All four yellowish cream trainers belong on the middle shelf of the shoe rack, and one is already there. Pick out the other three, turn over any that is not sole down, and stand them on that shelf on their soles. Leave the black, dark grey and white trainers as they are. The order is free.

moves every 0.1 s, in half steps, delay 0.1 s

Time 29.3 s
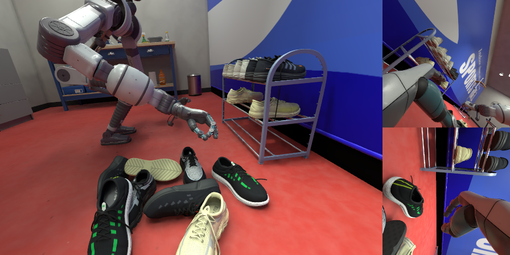C520 R508570412529547416596491528007t522552653i530594654m506564654e382474420 L469575602493496400407537505119t521513652i530370654m506370654e368526695

R504478610488462491500i500495500e491500500
R504478610490462490500i500496500e492502502
R501480609490462490500i500496500e493506504
R503480608489460488500i500496500e495506503
R503484608490460490500i500496500e501506502
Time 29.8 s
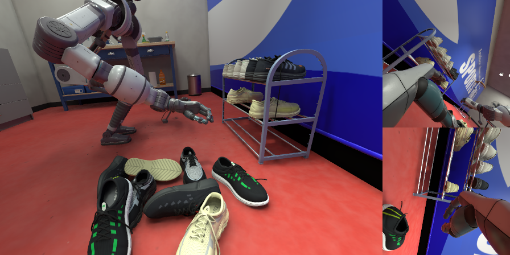C520 R510563444561534429578488561003t522552653i530586654m506564654e379474420 L469575602493496400407537505119t521513652i530370654m506370654e368526695

R502484606490460490500i500496500e504506503
R502484606490460490500i500496500e510504501
R501486605490460490500i500496500e513506502
R502488602491460491500i500495500e517506502
R500490603491460491500i500495500e522506502
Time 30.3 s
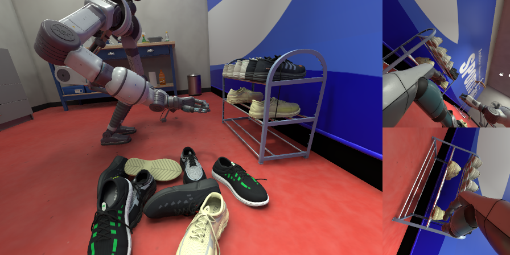C520 R511559469583523449554488583000t521552653i530580654m506564654e381475421 L469575602493496400407537505119t521513652i530370654m506370654e368526695

R499492601492460493500i500495500
R500494598491458496500i500495500
R499496597492458498500i500495500
R500500594492458498500i500495500
R498502591491460500500i500495500
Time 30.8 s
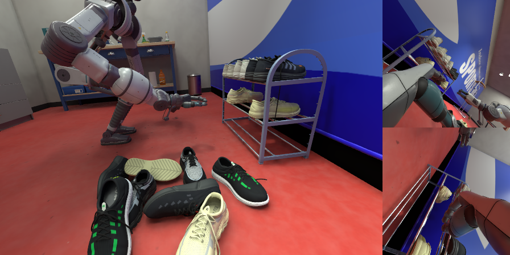C520 R511556500597515483519494598000t521552653i530572655m506564654e389477421 L469575602493496400407537505119t521513652i530370654m506370654e368526695

R498504579492464502500i500495500
R499502564493468504500i500495500
R500504546495476503500t501509497i500495498m500497499
R500502530497484502500t502518494i500490496m501495498
R500502516498490501500t502515495i500492496
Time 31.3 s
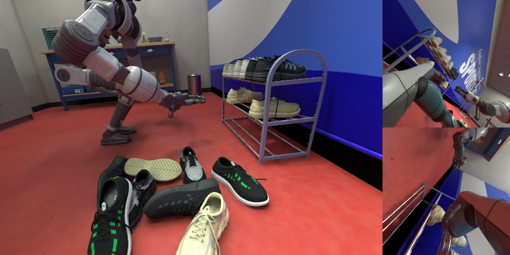C520 R511557518598516507493500600000t521553653i530567655m506563654e398476421 L469575602493496400407537505119t521513652i530370654m506370654e368526695

R501500506t501507498i500495498m500499499
Rt500499500i500500499m500501500
hold
Rt500501499
hold
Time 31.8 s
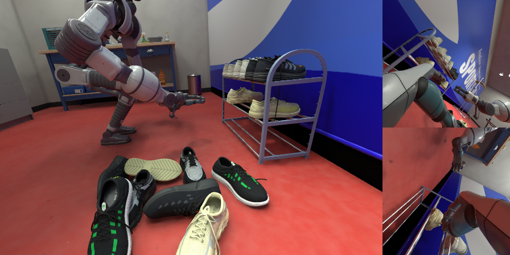C520 R511557519598516510490500599000t521553652i530568654m506564654e399476421 L469575602493496400407537505119t521513652i530370654m506370654e368526695

R502502492501502502500t500492501i500507502m499509502
R504504482501504502500t500471504i500525504m499526504
R506506462502510503500t500453502i500539502m500548501
R510508444503516505500t501461500i499537498m501538499
R513510424506520506500t500472497i499523497
R514512410506524506500i500511498m500510498
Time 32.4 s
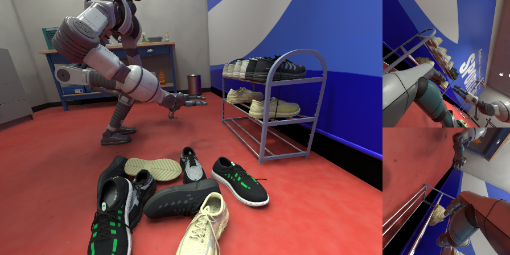C520 R513558510598519502498498600081t522508655i530610656m506610656e397473420 L469575602493496400407537505119t521513652i530370654m506370654e368526695

R511516400505528509500
R510516398505530509500
R509514397507532508500i500501500
R506514396506532506500
R503514395504532507500
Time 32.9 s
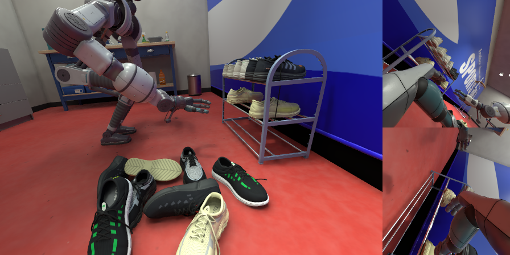C520 R515562482594527479523493597098t521498653i530617655m506617655e393467417 L469575602493496400407537505119t521513652i530370654m506370654e368526695

R503514395504534507500
R502514396505536509500
R498516398503538510500
R497516396503538510500
R495514397505538509500
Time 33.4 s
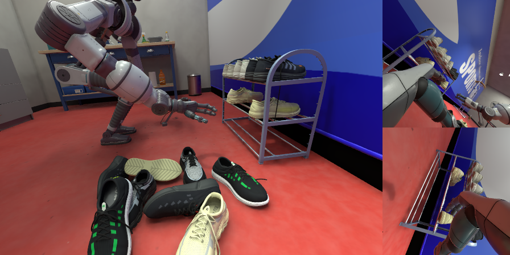C520 R515566457583534456549492587098t521498653i530617655m506617655e391464416 L469575602493496400407537505119t521513652i530370654m506370654e368526695

R495514397505540509500
R495516397504540511500e503494498
R495518397505542513500e510490497
R497514396506542510500
R497516396506544510500
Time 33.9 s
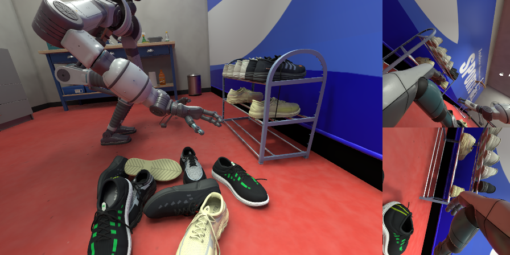C520 R513571425557544431579495562098t521498653i530617655m506617655e391461415 L469575602493496400407537505119t521513652i530370654m506370654e368525695

R499518395507546512500
R501518394508546514500
R501520394510546513500e522514506
R503520395510548513500e524522510
R505522394511548512500e528532514
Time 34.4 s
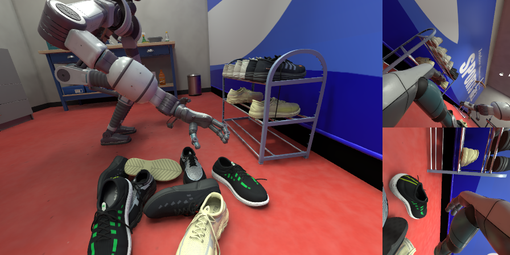C520 R511576397521554418597501526098t521498653i530617655m506617655e395465416 L469575602493496400407537505119t521513652i530370654m506370654e368525695

R508522395510548510500e533540518
R511522396510548510500e540544523
R510522407510544510500
R511518421509538509500
R510512444507528505500
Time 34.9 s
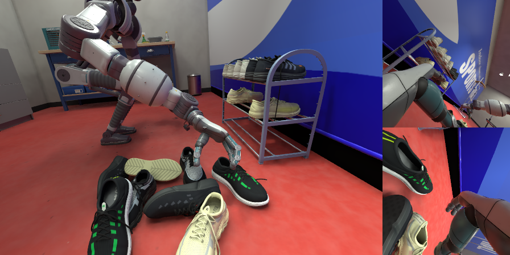C520 R511581373485560422599510488098t521498653i530617655m506617655e403474421 L469575602493496400407537505119t521513652i530370654m506370654e368526695

R507508464505518502500
R504506482503510501500
hold
hold
hold
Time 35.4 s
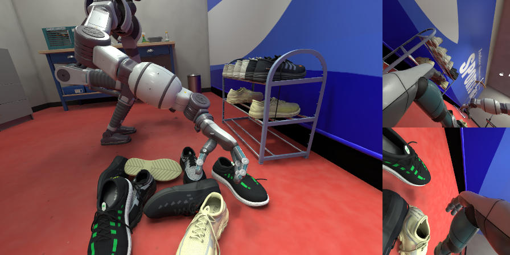C520 R512584364471563428596513474098t521498653i530617655m506617655e409480425 L469575602493496400407537505119t521513652i530370654m506370654e368526695

R501502502e493510504 L500502500
R503510501e480546518 L500512500e517502514
R501522502e471580534 L500522500e528504521
R500528500e472592545 L500526500e529506518
R498520497e478580547 L499518498e521502513
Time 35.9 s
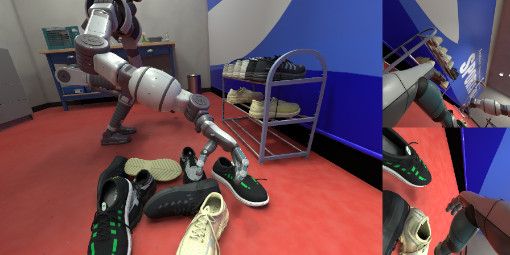C520 R512587364471564428596513474098t521498653i530617655m506617655e405493431 L469578602493496400407537504119t521513652i530370654m506370654e372526698

R496508497e486550533 L500510500e514500508
hold
L500500500
hold
R500502500
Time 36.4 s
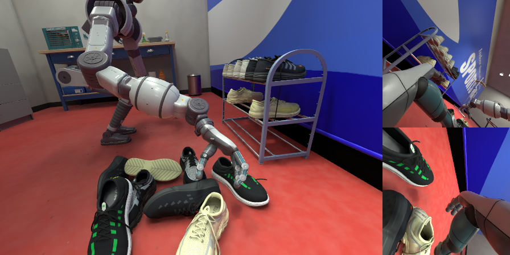C520 R512588364472563428596513474098t521498653i530617655m506617655e403500435 L469580602493496400407537504119t521513652i530370654m506370654e374526699

R499506498
R497512495499500498500
R492526490
R490540487499498498500
R489554484501498497500
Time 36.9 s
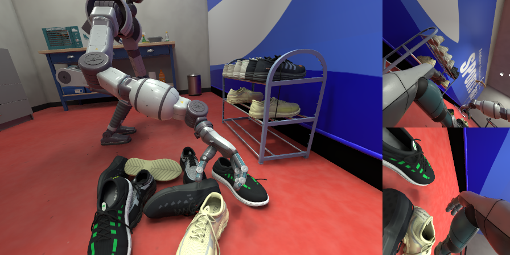C520 R511592363472563428596512474098t521498653i530617655m506617655e404502437 L469580602493496400407537505119t521513652i530370654m506370654e374526699

R486562478500498496500
R482568476500498496500
R482572476500498496500
R483566477500498496500
R485556481500498496500
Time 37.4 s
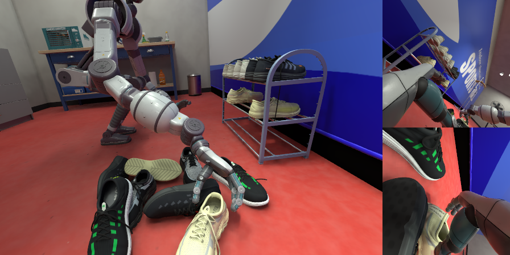C520 R508607357475564427596510475098t521498653i530617655m506617655e408508443 L469580602493496400407537505119t521513652i530370654m506370654e374526699

R489542485
R492528490
R496516497
R496506497
hold
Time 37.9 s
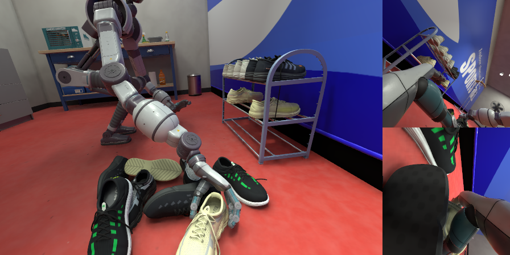C520 R505618354476564427597508476098t521498653i530617655m506617655e415511448 L469580602493496400407537505119t521513652i530370654m506370654e374526699

hold
Rt500502500
Rt500505500i500497500m500496500
Rt500506500i500496500m500495500
Rt500501500i500496500m500495500
Ri500496500m500495500
Ri500496500m500495500
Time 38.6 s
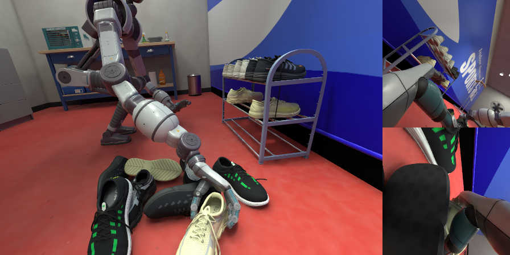C520 R505617354476564427597508476091t522501653i530613655m506612655e415511448 L469580602493496400407537505119t521513652i530370654m506370654e374526699

Ri500496500m500495500
Ri500496500m500495500
Ri500496500m500495500
Ri500496500m500495500
Ri500496500m500495500
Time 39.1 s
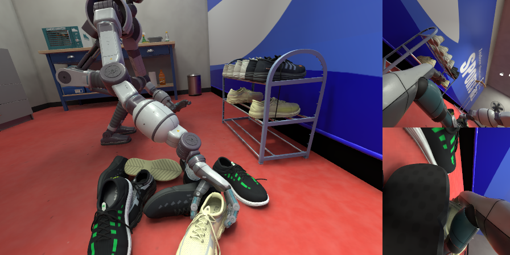C520 R505617354476564427597508476084t522501653i530606655m506604655e415511448 L469580602493496400407537505119t521513652i530370654m506370654e374526699

Ri500496500m500495500
Ri500496500m500495500
R500500500i500501500m500495500
Rm500495500
Rm500495500
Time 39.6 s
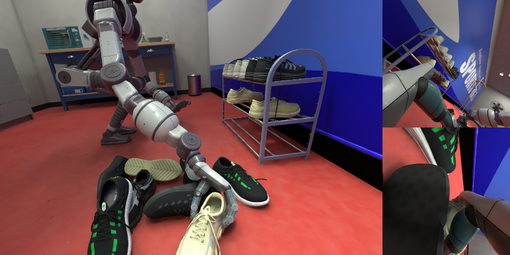C520 R505617354476564427597508476079t522500653i530603655m506597655e415511448 L469580602493496400407537505119t521513652i530370654m506370654e374526699

Rm500495500
Rt500509501i500496500m500498499
Rt500521500i500489499m500495498
Rt501532499i500482498m500491497
Rt501532498i500483498m500490497
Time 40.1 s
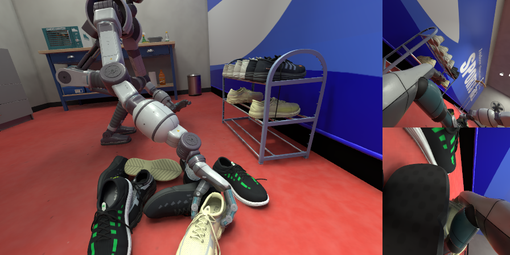C520 R505617354476564427597508475073t522504653i530601654m506594654e415511448 L469580602493496400407537505119t521513652i530370654m506370654e374526699

R502496499t501533498i500481498m500487497
R503488496
R503474494499498498500
R505456493
R502436495
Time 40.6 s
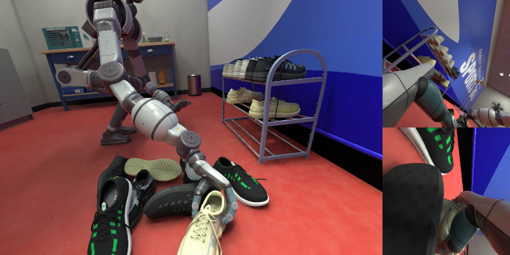C520 R505613353477564427597507476072t522504653i530600654m506593655e411510445 L469580602493496400407537505119t521513652i530370654m506370654e374526699

R502420499
R497412506
R495410516500496500500e438446445
R488418532499490498500e430444448
R485430547495484496500e424450458
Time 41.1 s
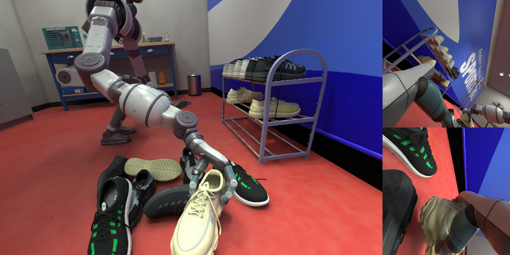C520 R505592356481565426598506480072t522504653i530600654m506593655e395498432 L469580602493496400407537505119t521513652i530370654m506370654e374526699

R480450566494476494500
R477464582493470492500
R474472590493466492500
R476476593491464491500
R478478592491462491500
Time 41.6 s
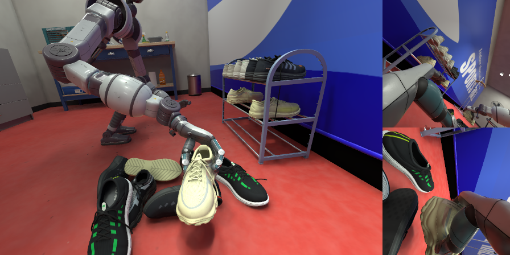C520 R500582377506561421600498507072t522504653i530600654m506593655e372491429 L469580602493496400407537505119t521513652i530370654m506370654e374526699

R478480592492462490500e420506521
R483480592491462489500e426512527
R484482591491462489500e428526540
R489484591492462490500e430536551
R491484590492462490500e438542557
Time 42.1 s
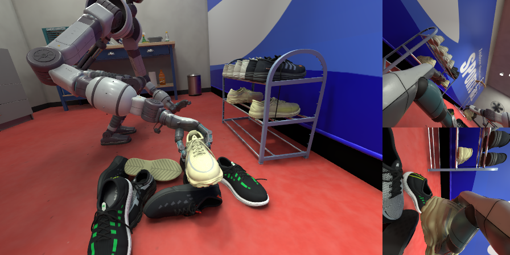C520 R498577399535556425593492537072t522504653i530600654m506593655e356493434 L469580602493496400407537505119t521513652i530370654m506370654e374526699

R495484590491462489500e445550565
R497486589492460490500e450556574
R502486590492460490500
R506484593492462490500
R509486594493462492500e486546561
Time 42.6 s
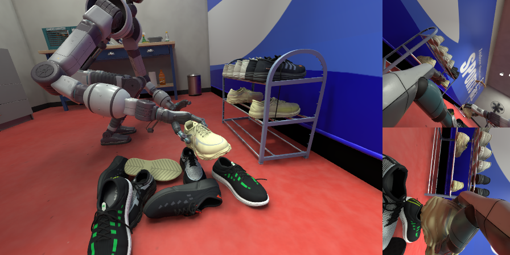C520 R499573423563548439573487567072t522504653i530600654m506593655e342504450 L469580602493496400407537505119t521513652i530370654m506370654e374526699

R513486593494460494500e496534541
R518486598495460496500e505522522
R519484599495460496500e513508502
R521484603495460498500e520496482
R523482604494460501500
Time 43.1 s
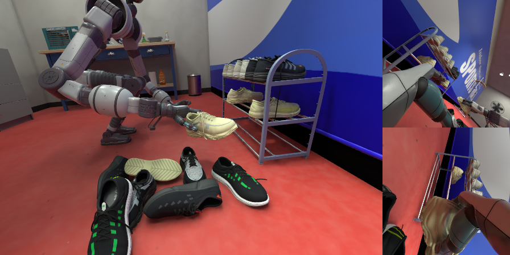C520 R504569452584542466542489590072t522504653i530600654m506593655e342510457 L469580602493496400407537505119t521513652i530370654m506370654e374526699

R524482605494460501500
R523480606493462504500
R521480607492464507500
R523476606492464507500
R522476609490464508500e585452430
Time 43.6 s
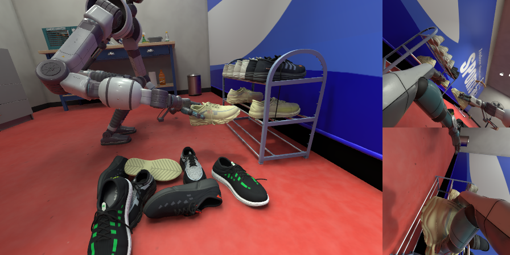C520 R510564481589545491511496599072t522504653i530600654m506593655e356501440 L469580602493496400407537504119t521513652i530370654m506370654e374526699

R520474610489464509500e600444428
R516476608489466509500e618432428
R514474607488466511500e630426434
R511476597488470511500e624434451
R510478579489476509500e604454472
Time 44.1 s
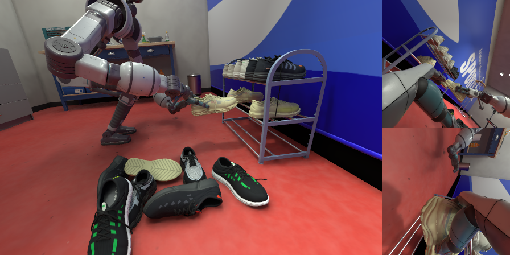C520 R514559507585552510485506599072t522504653i530600654m506593655e380487425 L469580602493496400407537504119t521513652i530370654m506370654e374526699

R507482558492482507500e570478491
R506486540496486505500e543494499
R502492524e522500502
Re508502502
hold
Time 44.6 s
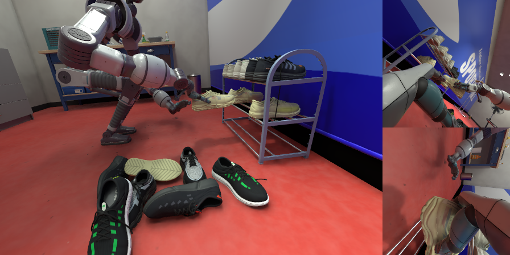C520 R515557519581556517473510596072t522504653i530600654m506593655e397480422 L469580602493496400407537504119t521513652i530370654m506370654e374526699

hold
Rt499533497i499483498
hold
R500496500499500498500
R506498503
R517498506
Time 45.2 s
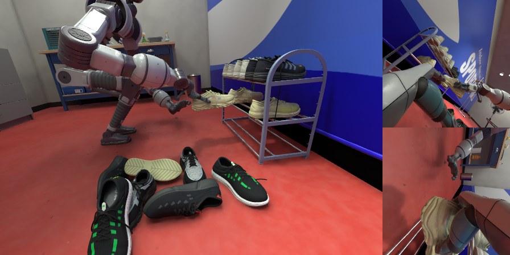C520 R515557519581556517473510596072t521504653i530600654m506593655e397481422 L469580602493496400407537505119t521513652i530370654m506370654e374526699

R535500513500498500500
R553500516
R570500523500498500500
R583502529501498502500
R591500532501498502500
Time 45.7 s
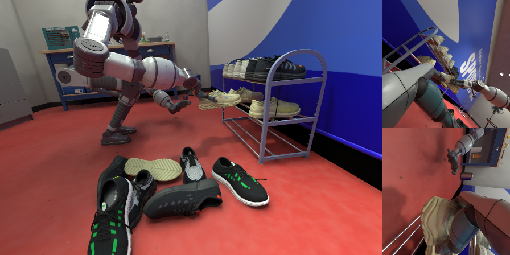C520 R528557524580557519471509595072t521504653i530600654m506593655e404489427 L469580602493496400407537505119t521513652i530370654m506370654e374526699

R594500533499498503500
R591500532499498503500
R591500532501498502500
R588500531501498502500
R587500529
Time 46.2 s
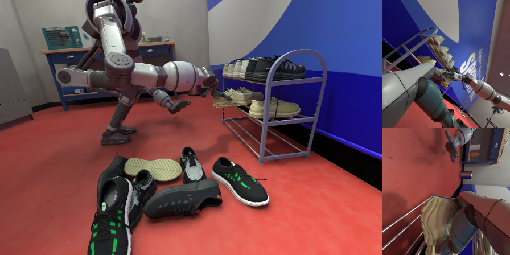C520 R552558533578559521468508595072t521504653i530600654m506593655e422502442 L469580602493496400407537504119t521513652i530370654m506370654e374526699

R578500525
R569502521
R557506516
R544514512500500500500
R529520507
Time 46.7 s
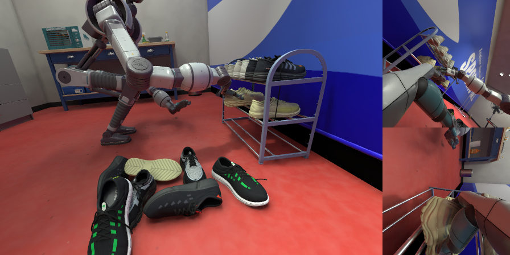C520 R572561539577560522468507594072t521504653i530600654m506593655e440508458 L469580602493496400407537505119t521513652i530370654m506370654e374526699

R517522502
R510516501
R504514500
R502514499
hold
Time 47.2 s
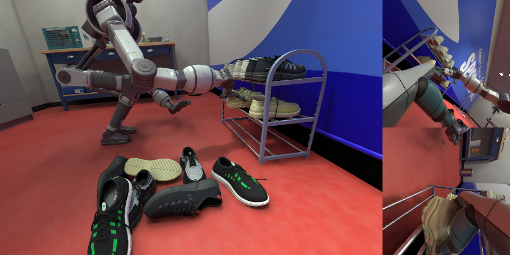C520 R574563539577559522468507594072t520504653i529600654m505593655e442509461 L469579602493496400407537505119t521513652i530370654m506370654e374526699

hold
R500516500t501523499i500488499m501492498
R499518498t500507501i500497500m500497500
R497516499t501500500i500501500m500501500
R496514497t501500500
R496512497t501500500i501501500m500501500
R495508498498500501500t501500500m500501500
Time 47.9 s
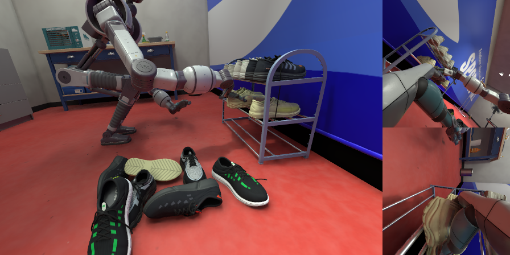C520 R574564539577559522468507595077t519501653i528602654m505595655e442510461 L469580602493496400407537505119t521513652i530370654m506370654e374526699

R489502497t501498500i500503500m500503500
R478492494t501495500i501509500m500509499
R457476489t502492500i501515500m500515500
R439466486t501492500i501514500m501519500
R426466486t501492500i500510500m501518500
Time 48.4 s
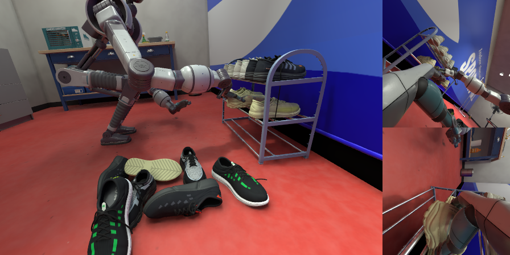C520 R568562538577560521468508595097t521494653i529615654m505607655e436507453 L469580602493496400407537505119t521513652i530370654m506370654e374526699

R422468488t500493499i500506501m500515500
R428482499i500504501m500511500
R438500512i500504500
R447526532i500504499
R454544544
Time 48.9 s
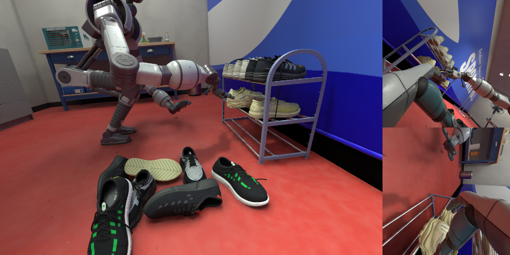C520 R551557537577560521468508595119t521486652i530625655m506627655e426503444 L469579602493496400407537504119t521513652i530370654m506370654e374526699

R458554553
R465554552t501501501
R480544543
R501532534t500503501
R526516522
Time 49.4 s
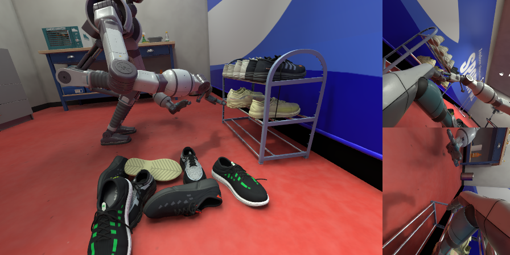C520 R541570550577560521468507595119t522486652i530627654m506627655e422511451 L469580602493496400407537505119t521513652i530370654m506370654e374526699

R541506512
R549500505
R549500505
R537500505
R522500502
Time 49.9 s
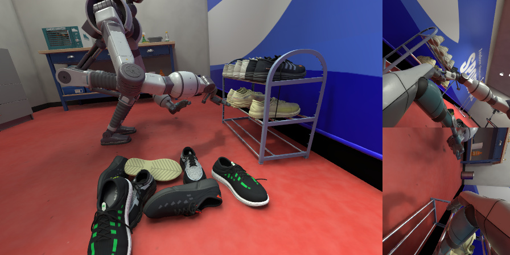C520 R552571553577560521468507595119t522488653i530627654m506627655e429513457 L469580602493496400407537505119t521513652i530370654m506370654e374526699

R498498501
R477496497
R450492493
R434490493
R442492494
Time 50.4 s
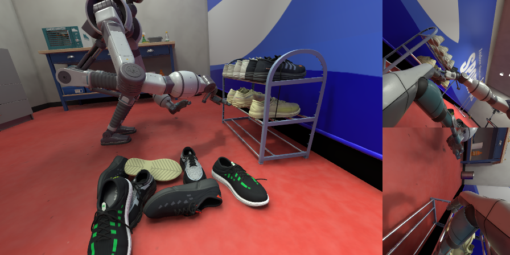C520 R546570552577560521468508594119t521488653i530627654m506628655e424512452 L469580602493496400407537504119t521513652i530370654m506370654e374526699

R461494496e476486474
R480498497
hold
R500500500
hold
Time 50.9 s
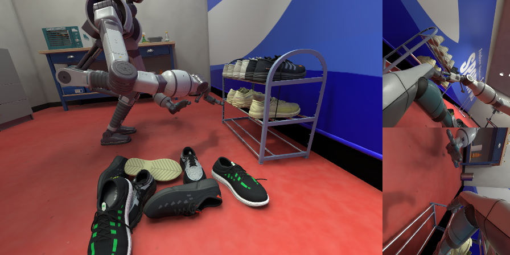C520 R539569551577560521468508595119t521488653i530627654m506628655e421510449 L469580602493496400407537505119t521513652i530370654m506370654e374526699

R502500499
R501498490505504502500
R502494478512510505500
R504490461521518509500
R507490446529524511500
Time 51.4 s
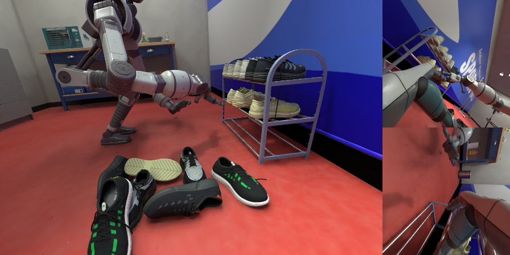C520 R540568548577561521473501596119t521488653i530627654m506628655e419510448 L469580602493496400407537505119t521513652i530370654m506370654e374526699

R507486427538532515500
R505486415545540516500
R501490403549546514500
R496496399549548509500
R492502395547550506500e383560556
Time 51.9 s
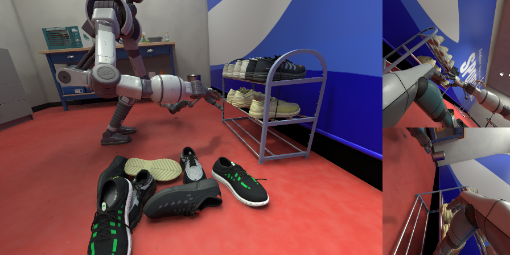C520 R541565527575564519508463593119t521488653i530627654m506628655e404512446 L469580602493496400407537505119t521513652i530370654m506370654e374526699

R486506396544552505500e383564574
R480512394540556503500
R477514396538558502500
R472520396533558502500
R471522395529558502500
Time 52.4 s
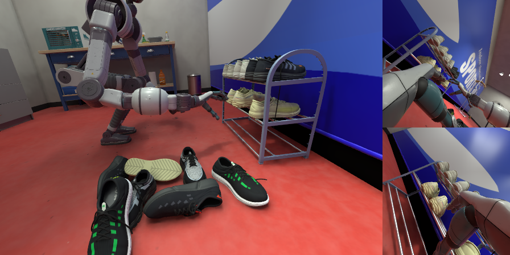C520 R536567499578562507547435559119t521488653i530627654m506628655e376526463 L469580602493496400407537505119t521513652i530370654m506370654e374526699

R468524397527558503500
R467524399524558505500
R466524402522558506500
R466524402518556508500
R466524402517554511500e479504523
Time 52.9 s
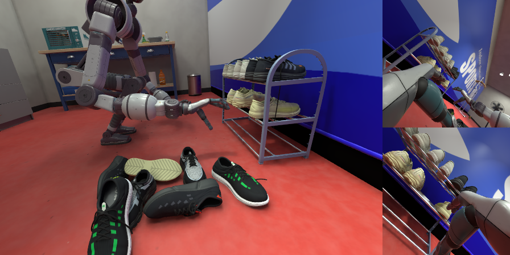C520 R527574469570569482571430509119t521488653i530627654m506628655e359534484 L469580602493496400407537505119t521513652i530370654m506370654e374526699

R465524400517554514500e487494493
R465524400516552516500e496490477
R468522401517550518500
R470522400519548522500
R470520397519548526500
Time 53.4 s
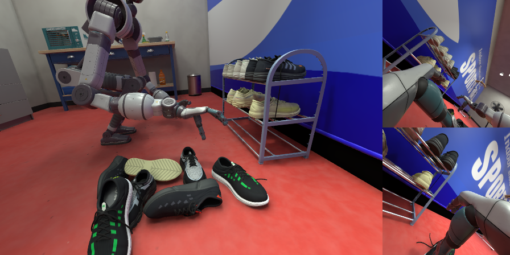C520 R518580445550580468575441469119t521488653i530627654m506628655e358531480 L469580602493496400407537505119t521513652i530370654m506370654e374526699

R472518396522546527500e536478441
R474516396525542528500
R475516390528540530500
R476512387531540531500
R478508386535538531500
